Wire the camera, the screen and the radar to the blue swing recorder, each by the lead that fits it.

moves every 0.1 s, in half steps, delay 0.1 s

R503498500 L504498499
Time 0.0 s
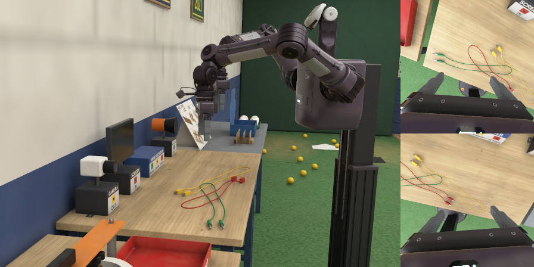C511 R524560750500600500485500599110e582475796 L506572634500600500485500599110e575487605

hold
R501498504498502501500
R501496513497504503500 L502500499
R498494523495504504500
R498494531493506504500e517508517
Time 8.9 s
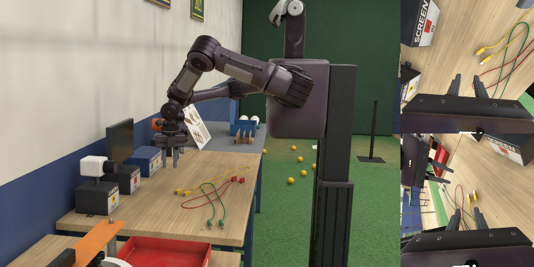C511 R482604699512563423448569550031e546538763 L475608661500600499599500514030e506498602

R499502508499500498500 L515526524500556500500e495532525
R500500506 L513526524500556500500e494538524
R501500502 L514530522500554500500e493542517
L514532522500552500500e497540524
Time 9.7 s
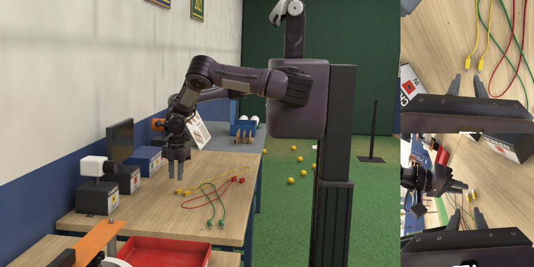C511 R481605701512562423448571549031e545538762 L480623672500600499582500443030e505515611

L503516500e500528506
hold
hold
hold
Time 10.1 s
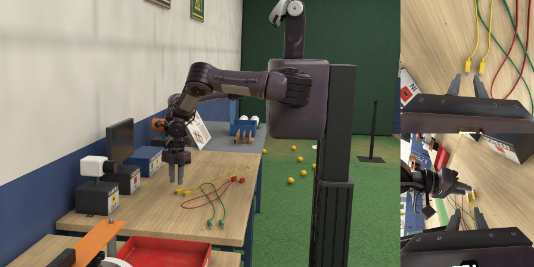C511 R481605701512562423448571549031e545538762 L480626672500600499582500443030e504518611

hold
hold
L503496497
L503496495
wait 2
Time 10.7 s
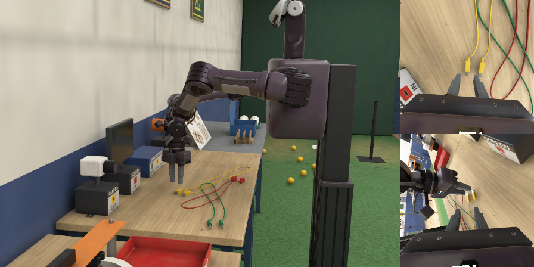C511 R481605701512562423448571549031e545538762 L480625672500600500582500443030e504518611

hold
L502524499
L502546499e501550510
L502548499e504554507
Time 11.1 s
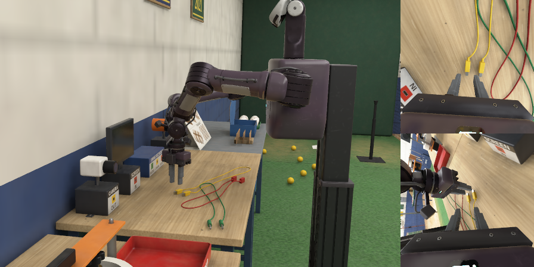C511 R481605701512562423448571549031e545538762 L480627672500600500582500443030e504519611

L500538497e504544507
L502524496e504530505
L505512496501500502470e500520503
Le500510503
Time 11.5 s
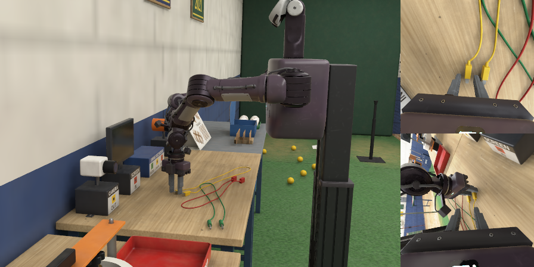C511 R481605701512562423448571549031e545538762 L480636672500600500582500443030e504529612

hold
hold
hold
hold
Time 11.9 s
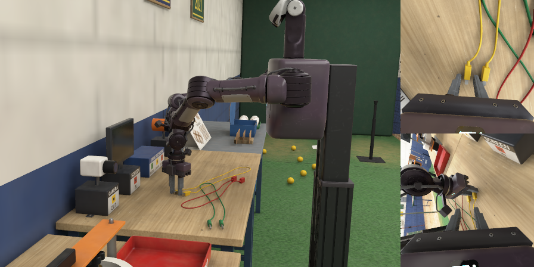C511 R481605701512562423448571549031e545538762 L480637672499600500582500443021e504529611

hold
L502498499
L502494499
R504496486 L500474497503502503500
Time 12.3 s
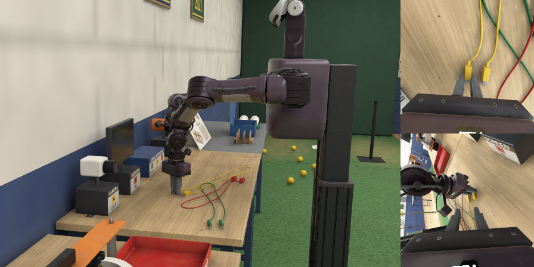C511 R481605701512562423448571549031e545538762 L480636672499600500582501443013e504529611

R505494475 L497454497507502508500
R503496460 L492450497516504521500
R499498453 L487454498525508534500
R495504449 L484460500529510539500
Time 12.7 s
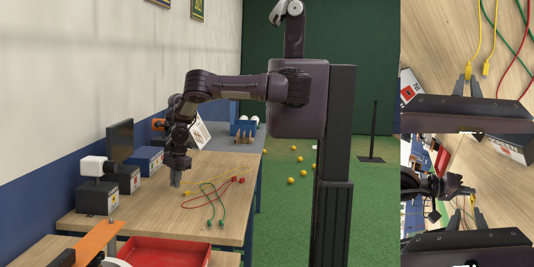C511 R481604695512562423448571548031e545539762 L478628672488599509580515441014e502524604

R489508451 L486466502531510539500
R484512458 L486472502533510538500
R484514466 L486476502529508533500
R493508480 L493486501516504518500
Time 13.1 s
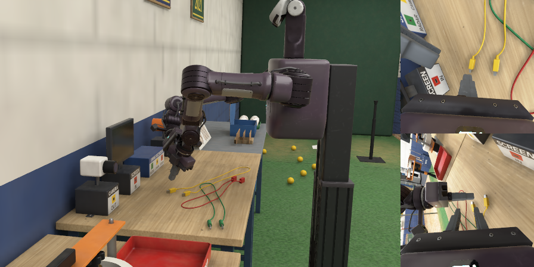C511 R478607686512562423448571549031e541542758 L474621672462587533566550444000e500520587

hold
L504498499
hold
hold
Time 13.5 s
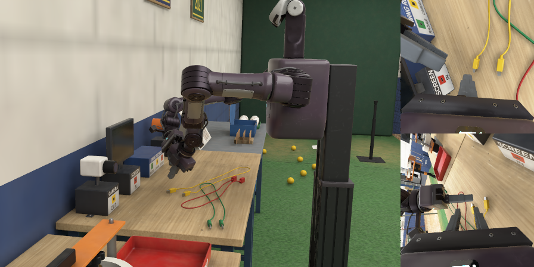C511 R477608684512562423448571548031e540543757 L474620673459583537563555445000e501520583

hold
R504496507 L495500504495500494530
R507494520 L489502512487502485500
R510494533 L493506514479502476500
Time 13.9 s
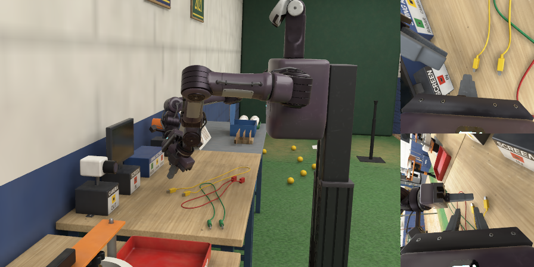C511 R477607686512562423448570549031e540543757 L473620673462586534565551443000e501520584

R514494541 L498508507471502470500
R513492542 L503508500468504467500
R513490539 L504508499471504467500
R512490535 L505510496474502470500
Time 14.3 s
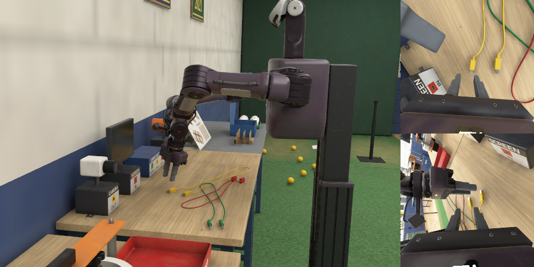C511 R480606696512562422448571549031e544540761 L472622675487598513572518433030e502520603

R509492529e501484504 L505510496476502476500
R509494519e495480504 L505510496484502485500
R506496510 L503510497493500492500
R504498502 L502508496
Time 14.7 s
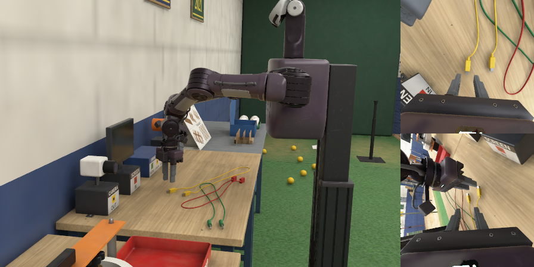C511 R481605701512562422448571548031e546537763 L472625675500600500573500431030e505524615

hold
hold
hold
L503520500
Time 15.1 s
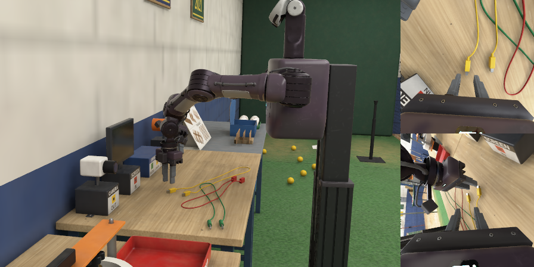C511 R481605701512562423448571549031e545537762 L472626675500600500573500431030e505524615

L501542502500502500500
L502546499
L502536499
R503498497 L502524496
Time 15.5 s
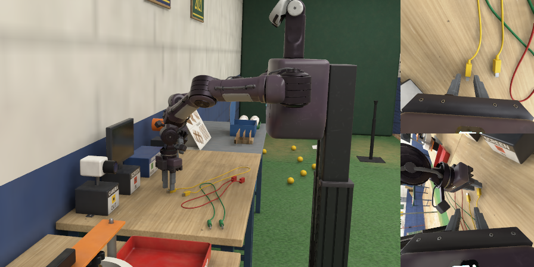C511 R481605701512562423448571549031e545537762 L472634676501600500572500431030e507529618

L503510497500500503470
L503502497
L503500497500500500500
hold
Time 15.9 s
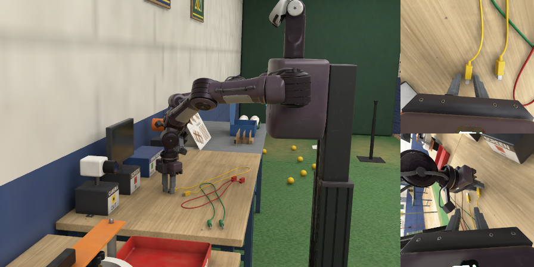C511 R481605701512562423448571549031e546537763 L472637675499600500572500431030e507531619

hold
hold
hold
hold
L503492497
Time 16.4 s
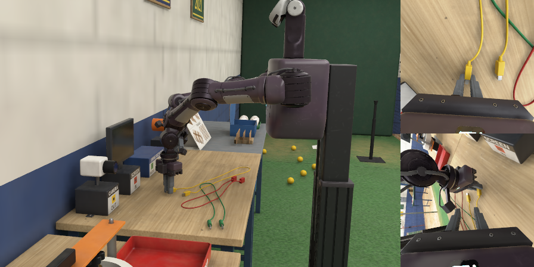C511 R481605701512562423448571549031e546537763 L472637676500600500572500431013e507532619

R504496486 L502472496503500503500
R503494473 L500454494507500508500e483480462
R501496462 L500452494519500518500e472486419
R498498452 L498456494529500530500e470488393
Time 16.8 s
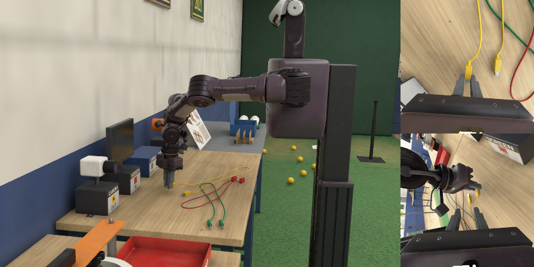C511 R481604697512562423448571548031e545538762 L472629675492600506572510431013e503528608

R495502449 L493460495536500535500
R492508451 L496464498536500535500
R486514457 L499468498534500536500
R481516460 L499472496534500536500
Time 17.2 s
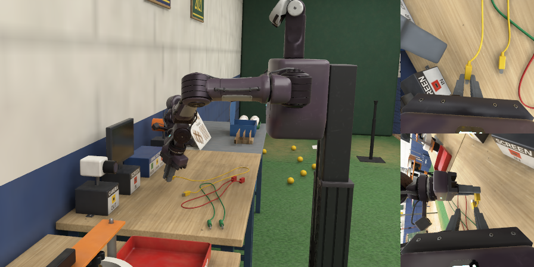C511 R479606687512562423448571549031e543540760 L470622675470591529566542437013e500526590

R481516469 L498476491530500532500
R483516475 L499476487525500526500
R489512481 L502480485519500518500
R495506488 L504486486512500511500
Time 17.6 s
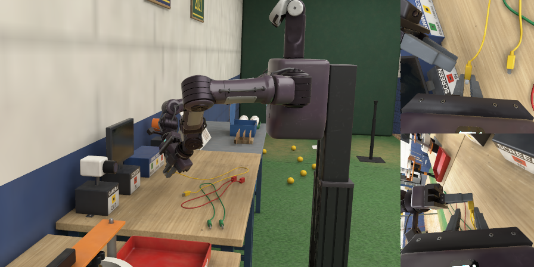C511 R474610681512562423448571548031e537543754 L470616672450573547553568450013e502527572

R499502496 L503492492505500506500
hold
R502498499
hold
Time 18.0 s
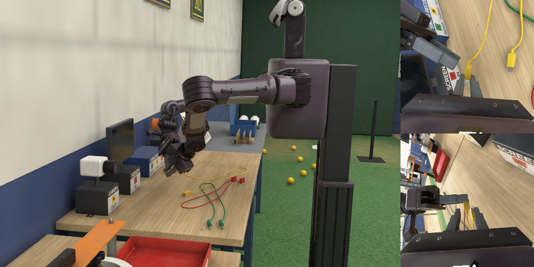C511 R474611680512562423448571549031e536543754 L470616672448570549551571452013e503527570

hold
hold
R506510479
R508522464500502500500
R511524464
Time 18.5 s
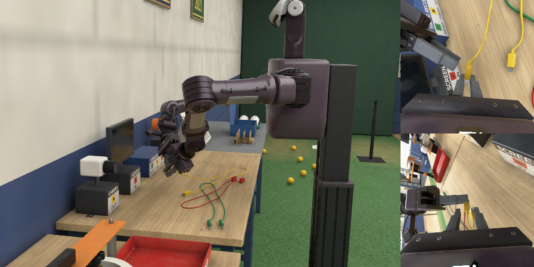C511 R474611679512562423448571549031e536544753 L470616672448571549551571451013e502527570

R507516475501500502469
R504508486
hold
hold
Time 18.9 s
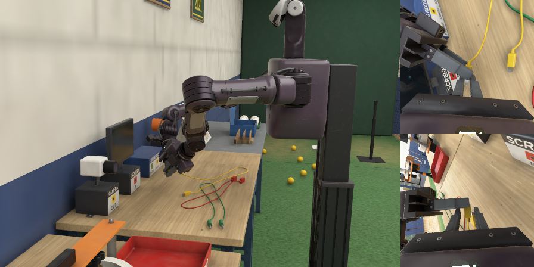C511 R475616673512562423448570549031e535547752 L470616672448571549551571451013e502527570

hold
hold
L502498499500500500517
hold
hold
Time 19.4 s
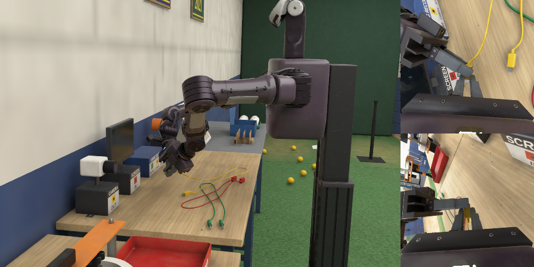C511 R475616673512562423448570549015e536547752 L470616672449571549551571451013e502527570

R503498497
hold
hold
L505496496
L512484489
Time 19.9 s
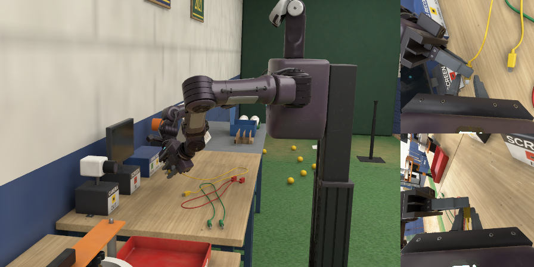C511 R475616673512562423448570549015e536547752 L470616672449571549551571451030e503527570

R503498503500502500500 L523472477500498500500e503478482
R504500526505510503500 L535460461498490494500
R505504554512520511500e545490543 L541456453494480487500
R506508583520532517500e575482562 L533470458490466477500
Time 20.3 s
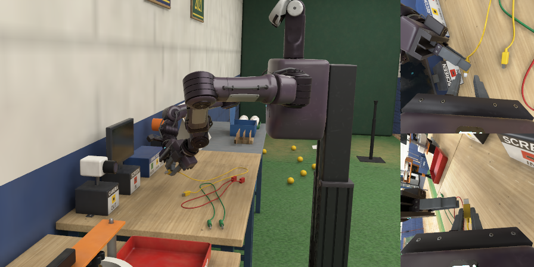C511 R475616676509564423449569552015e538547754 L475610667448572547554569452030e503523566

R505508600526542520500 L520486472489456470500
R501508605531546521500 L514496480492452467500
R501510605534546518500 L513498481497452466500e489498542
R500510603534548515500 L513500481499452466500
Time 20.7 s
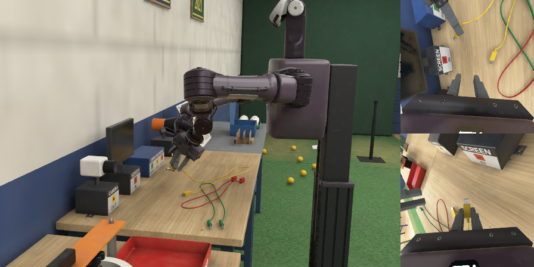C511 R476618697478576439460550577015e557542767 L480606660454584527578553468030e502522571

R500510606536548511500 L513498481502452466500
R502510612538546507500 L515500484506452468500
R502510621536546505500 L514500488509452468500
R500514628535544501500e510496502 L512498489513452470500e502490493
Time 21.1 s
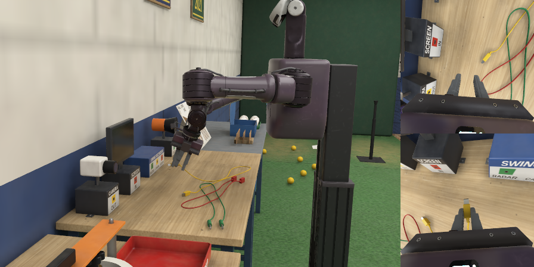C511 R476620721455585474488524596015e570537772 L482606657469594515595531502030e501523575

R495516629533540498500e498496501 L511498491516454473500e504490486
R489516613523528499500 L509498492517458477500
R483518587510514499500 L508498493515464481500
R479516552504504499500 L506498495511476488500
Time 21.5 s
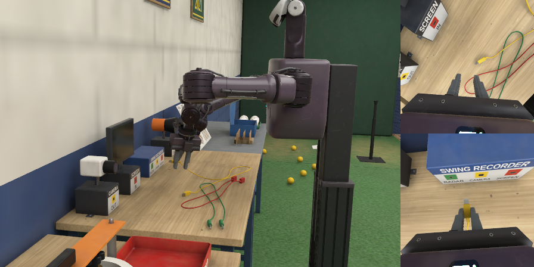C511 R474625751453588508518501598015e572536773 L484606655485597518591506540030e502524570

R481512527 L506498498508486493500
R489506509
hold
L502498499500500500500
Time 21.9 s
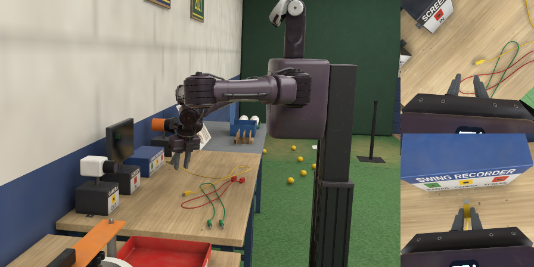C511 R470627757453588509518500598015e570537772 L485606655488597521587500549030e503525568

hold
R499498498
R477498504
R455498510
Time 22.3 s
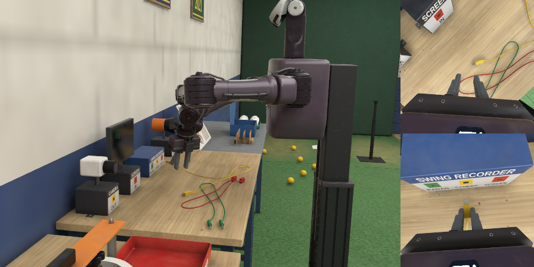C511 R470628757453588509518500598015e570537772 L485606655488597521587500549030e503525568

R458498510
R471498504
R480498501
R483496502
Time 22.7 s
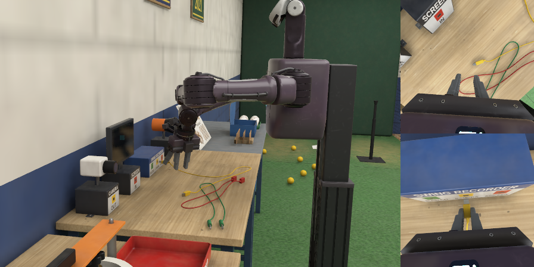C511 R461628759453588509518500598015e563540770 L485606655488597521587500549030e503525568

R481496503
R479496503
hold
hold
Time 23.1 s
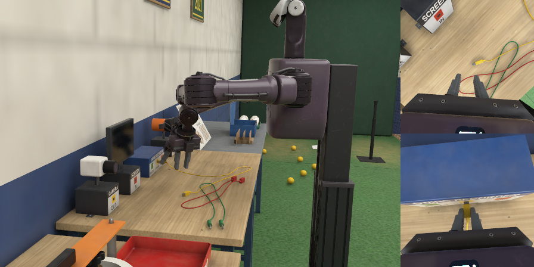C511 R458628760454588509518500598015e560541768 L485606655488597521587500549030e503525568

R492498499
hold
R490498501
R480496501
R473496502
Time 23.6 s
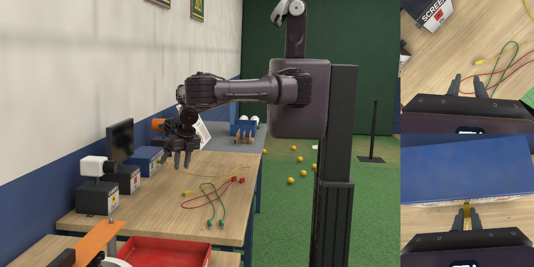C511 R458628760454588509518500598015e559541768 L485606655488597521587500549030e503525568

R476498503
R479500503
R479500503
hold
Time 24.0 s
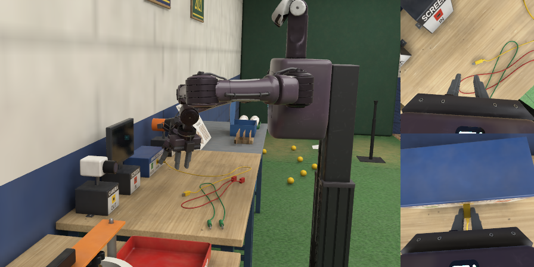C511 R457628760455589509518499598015e558542767 L486605655488597521587500549030e503525569

hold
R490498501
R502498499
R505498496
R505496496
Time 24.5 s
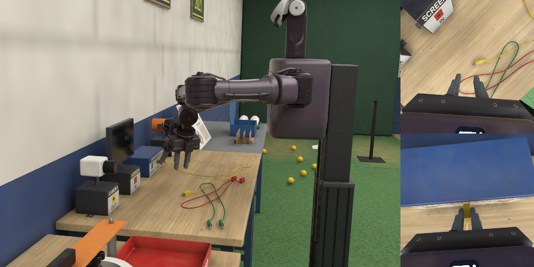C511 R457628760454588509518499598015e559542768 L485606655488597521587500549030e503525569

hold
hold
hold
hold
